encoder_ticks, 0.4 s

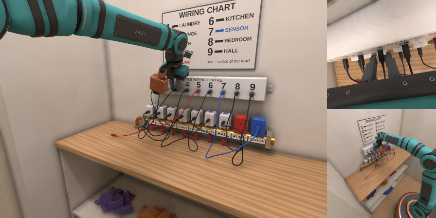R joints 16 11 84 20 60 167, 853 -159 255, 49 17 -86, -10 -96 -24, 22. Camera 80 -456 366, 88 41 -25, 42 -91 -2
2230,2172,3008,2275,2727,3950,22

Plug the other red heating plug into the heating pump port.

2231,2147,3010,2273,2751,3935,22
